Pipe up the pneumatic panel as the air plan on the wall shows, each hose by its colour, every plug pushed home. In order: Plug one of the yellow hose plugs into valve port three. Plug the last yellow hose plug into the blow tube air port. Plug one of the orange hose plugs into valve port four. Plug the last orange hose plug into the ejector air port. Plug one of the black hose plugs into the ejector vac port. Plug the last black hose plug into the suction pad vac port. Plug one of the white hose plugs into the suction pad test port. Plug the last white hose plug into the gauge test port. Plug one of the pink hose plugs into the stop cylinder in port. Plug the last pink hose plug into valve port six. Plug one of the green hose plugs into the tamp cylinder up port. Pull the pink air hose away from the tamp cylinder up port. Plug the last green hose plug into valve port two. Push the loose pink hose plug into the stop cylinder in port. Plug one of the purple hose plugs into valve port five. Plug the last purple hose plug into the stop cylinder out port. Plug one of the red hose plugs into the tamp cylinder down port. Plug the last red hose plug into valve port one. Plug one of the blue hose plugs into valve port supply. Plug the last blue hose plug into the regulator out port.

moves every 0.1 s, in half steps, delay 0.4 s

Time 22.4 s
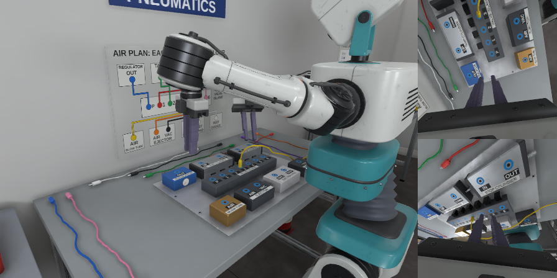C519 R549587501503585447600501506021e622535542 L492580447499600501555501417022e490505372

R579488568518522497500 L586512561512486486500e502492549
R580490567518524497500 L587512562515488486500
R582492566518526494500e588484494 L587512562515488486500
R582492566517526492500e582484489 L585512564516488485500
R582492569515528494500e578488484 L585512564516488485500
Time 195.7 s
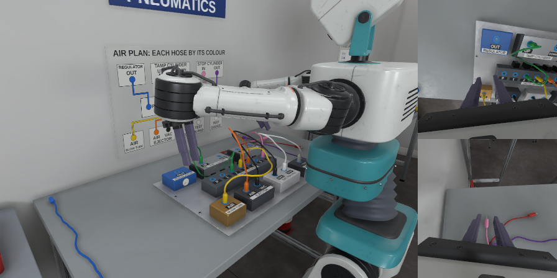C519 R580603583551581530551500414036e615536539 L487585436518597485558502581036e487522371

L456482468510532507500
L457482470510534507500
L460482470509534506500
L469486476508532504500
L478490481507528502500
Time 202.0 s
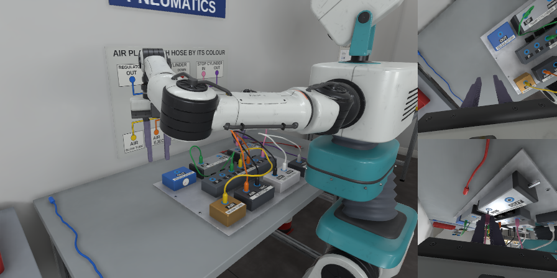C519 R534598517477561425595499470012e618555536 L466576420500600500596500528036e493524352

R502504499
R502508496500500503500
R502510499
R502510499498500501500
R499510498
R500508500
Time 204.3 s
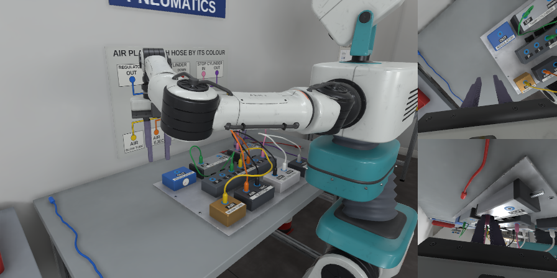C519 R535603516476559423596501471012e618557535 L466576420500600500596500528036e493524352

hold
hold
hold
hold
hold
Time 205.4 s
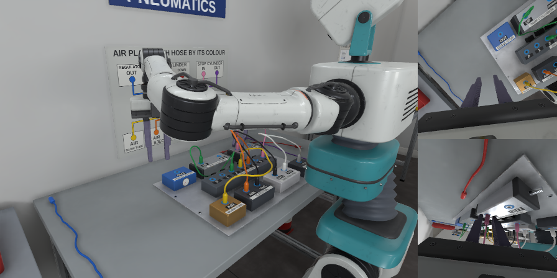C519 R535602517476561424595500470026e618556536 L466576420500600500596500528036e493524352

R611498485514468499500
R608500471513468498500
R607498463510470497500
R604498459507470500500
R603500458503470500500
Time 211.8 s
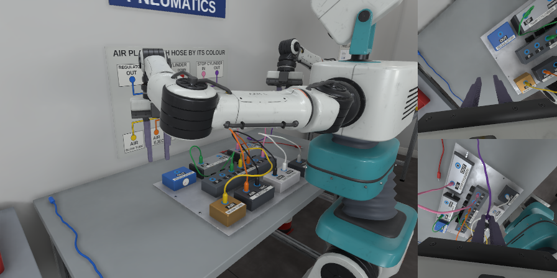C519 R566564488488596475588498453012e632522545 L466576420500600499596500528036e493524352

R474516502512532489500
R476520501512532489500
R480520500512532486500
R483520500511532484500
R484522499509532486500
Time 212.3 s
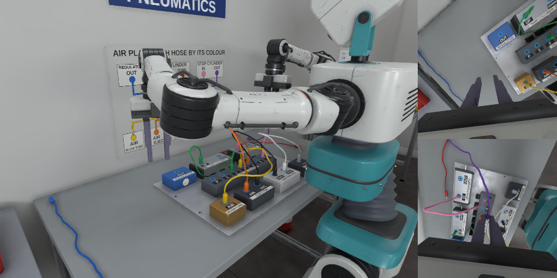C519 R556568489494599492569498428012e618515539 L466576420500600500596500528036e493523352

R487524500509530486500
R489524498508530484500
R492524499507532482500
R492524499505532484500
R493524498504530482500e468504474
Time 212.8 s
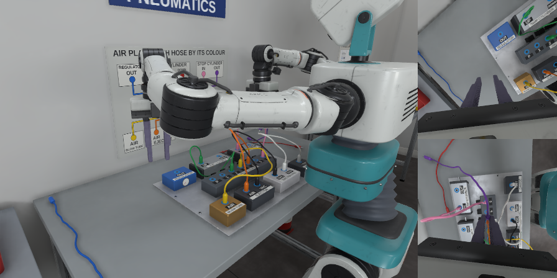C519 R551574489507600501543498410012e606513531 L466576420500600500596500528036e493523352

R494526499504530482500e471492472
R494528499502530483500e474500475
R494528499501532482500
R497530500498532481500
R499534498498530481500
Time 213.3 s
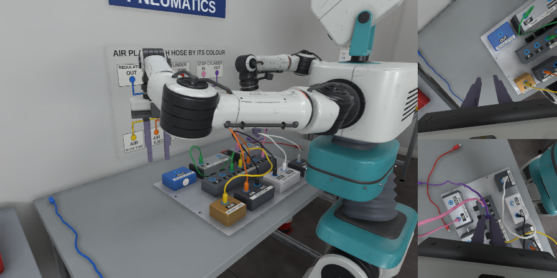C519 R549581488526597502514498401012e597514524 L466576421500600500596500528036e493523352

R499540498498528481500
R500544497498524484500
R500542500498516491500
R500534500
R500522500500502500500
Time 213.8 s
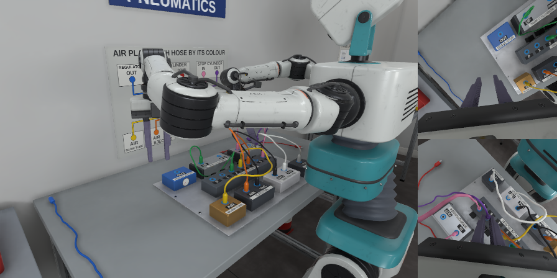C519 R548590488542590491483498401012e590522518 L466576420500600500596500528036e493523352

R500510500
hold
R500500500
R500500500
hold
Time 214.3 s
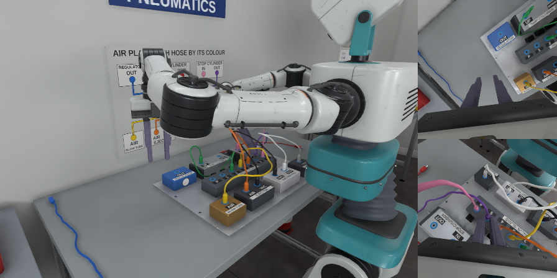C519 R548599488547587486473498404012e588527517 L466576420500600500596500528036e493523352

R500500500499500498500
R503502498497500492500
R505506496498500487500
R503506498498500491500
R503506498
R502508499
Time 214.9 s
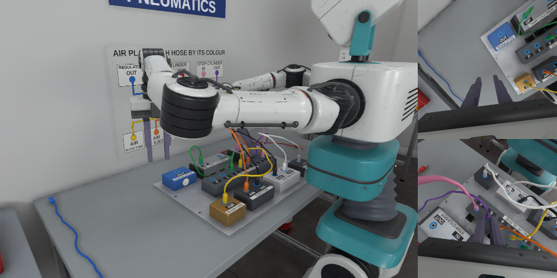C519 R548599488547587485473498404012e588528517 L466576420500600500596500528036e493523352

R500512500
R497510500
R497512500500500500500
hold
R500514500
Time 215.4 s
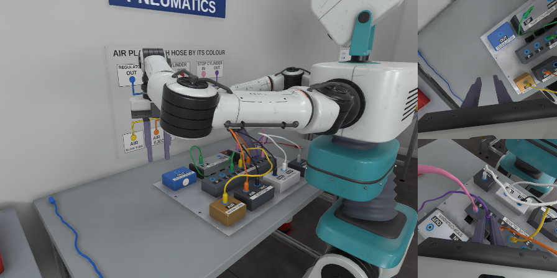C519 R549601487552584484473498404012e586530514 L466576420500600500596500528036e493523352

hold
hold
R500508500
R498504501
R497502500503500508500
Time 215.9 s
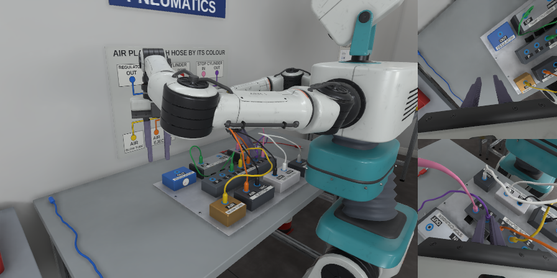C519 R549601487553583484473498404012e585531513 L466576420500600500596500528036e493523352

R496502501506500511500
R496506501504500509500
R498508501
R500508500
R500512500
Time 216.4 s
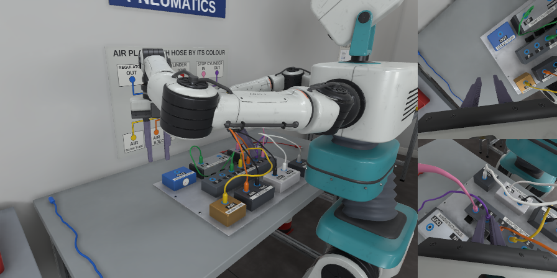C519 R549601487549586486474499404012e587529515 L466576420500600500596500528036e493523352

R500514500
R500514500
hold
hold
R500518500
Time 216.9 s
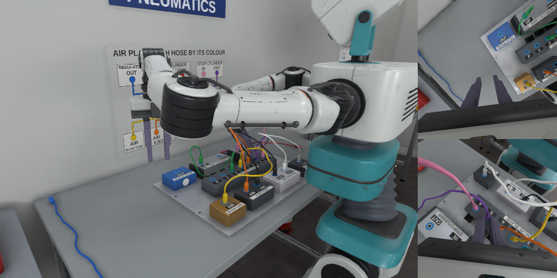C519 R549602487548586486473499404012e587530516 L466576420500600500596500528036e493523352

R500528500
R500534500
R500534500
R500536500500500503500
R498536501
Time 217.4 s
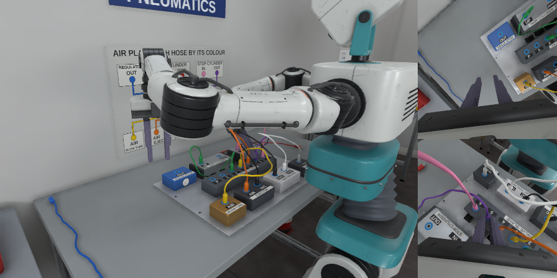C519 R549604487549586486474500404013e587531515 L466576420500600500596500528036e493523352

R498536501
hold
hold
R500528500
R500520500
R500514500
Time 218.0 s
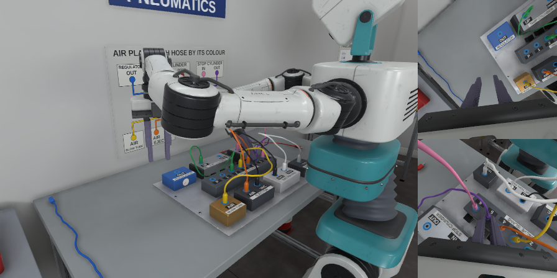C519 R549604487550586486473500404013e586532514 L467576420500600500596501528036e493523352

R497512500500500503514
R497510500
hold
R500510503
hold
hold
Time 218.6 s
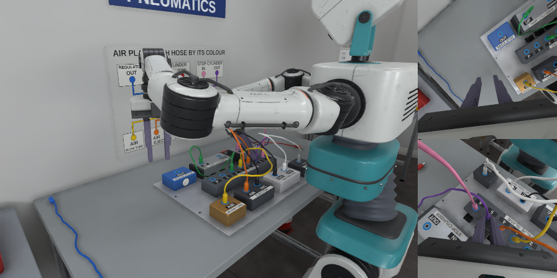C519 R549604487549586485474499404018e587531515 L466576420500600500596500528036e493523352

R488486511
R475460516502502503500
R470430510502504509500
R474412509504506512509
R484402512507508520500
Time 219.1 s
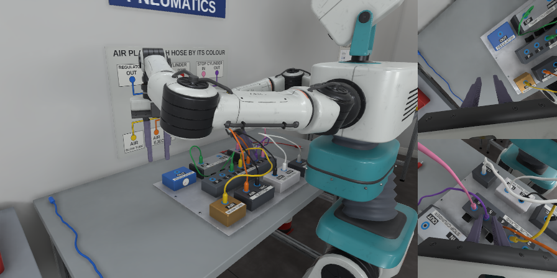C519 R547603488549586486473499404026e586531515 L466576420500600500596500528036e493523352

R491402512508512527500
R498404514510516530500
R501406514512516529500
R500412517512516529500e559432526
R501418522513516528500
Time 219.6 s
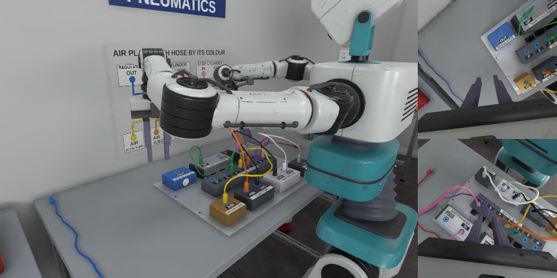C519 R541579491533593487467499406035e592515519 L466576420500600500596500528036e493523352

R500426530513518528500
R499434538515518526500
R498452554515518524500
R497474572514520522500
R497504590516524521500
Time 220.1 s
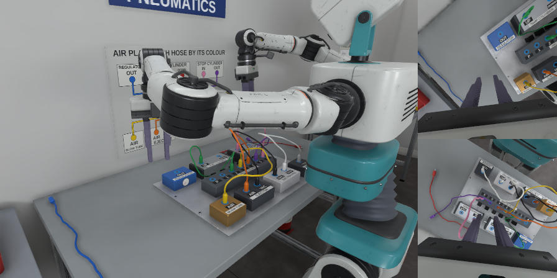C519 R542555497504600497452499412035e608498526 L466576420500600500596500528036e493523352

R497528600516524518500
R501542599515524516500
R507548597516524518500
R512554593519526518500
R514558589520526517500
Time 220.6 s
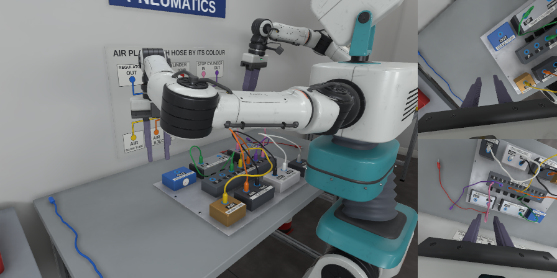C519 R541551518484598513435499424035e623495533 L466576420500600500596500528036e493523352

R516560585521524514500
R518562581522524513500
R522564576524524515500e520522513
R524566575526522515500
R524568575527522512500
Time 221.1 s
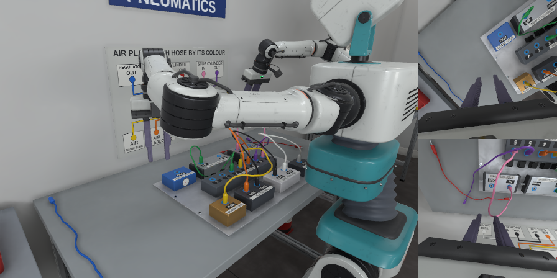C519 R544566544474590535419499442035e634503540 L466576420500600500596500528036e493523352

R524570572526522511500
R523572570527522512500
R523574568527520510500
R523574560526518508500e475552504
R520568550522516506500e473550500
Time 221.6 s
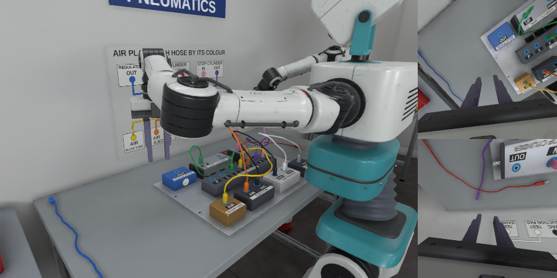C519 R551585564474575560408500461035e637512544 L466576420500600500596500528036e493523352

R511552532514510505500e476538498
R506536515507504502500
R504520505
R500510500
hold
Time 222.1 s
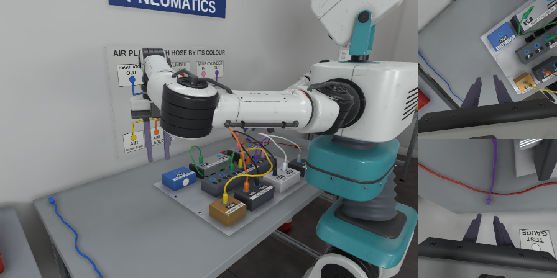C519 R556604579480560578403499476035e631525545 L466576421500600500596500528036e493523352

hold
hold
hold
R499514496497498500500
R500528490496498498500
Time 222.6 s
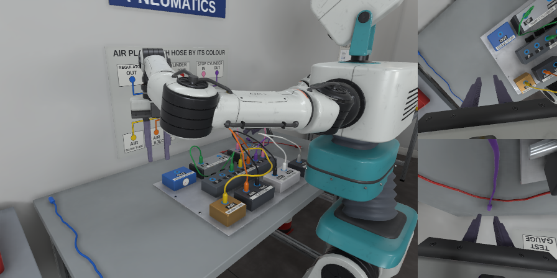C519 R556607580480559579403500476035e630527545 L466576420500600500596500528036e493523352

R500528493496498498500
R498524497
R499518498
R499512498
R500506500
hold
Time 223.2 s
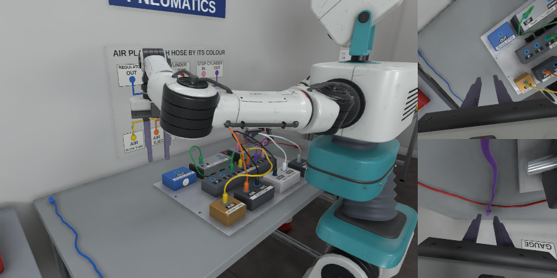C519 R556612578480561577403500475035e630530544 L466576420500600500596500528036e493523352

hold
R500500500500500500464
hold
hold
hold
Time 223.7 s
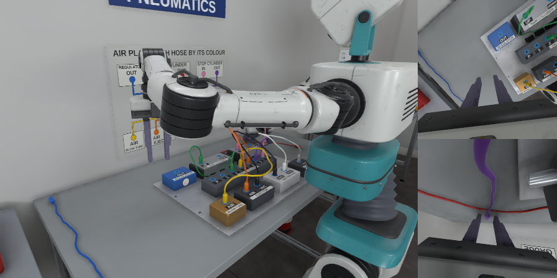C519 R556614578480561577403500474035e629531544 L466576420500600500596500528036e493523352

hold
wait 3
R500476497496502498500
R500452493489502496500
R499452486478506494500e510452500
R497462480470508493500e506458498
